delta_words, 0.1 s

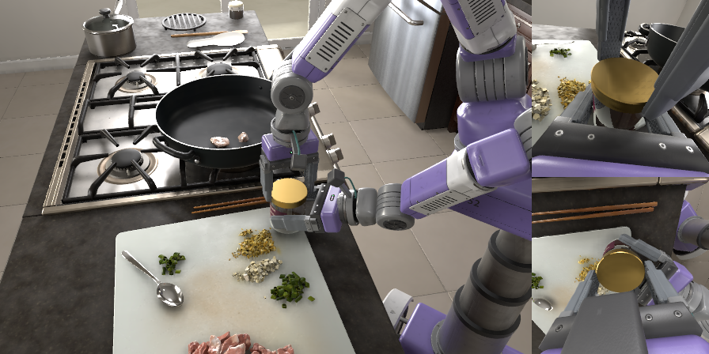R 39 582 664, 0 100 0, 95 0 30, 77. L 32 638 667, -91 29 31, 32 0 95, 75. Camera 691, -1 64 77, 100 1 0

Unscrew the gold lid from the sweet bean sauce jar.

R away 1 ccw 10 close 10 L tipaway 0 close 10
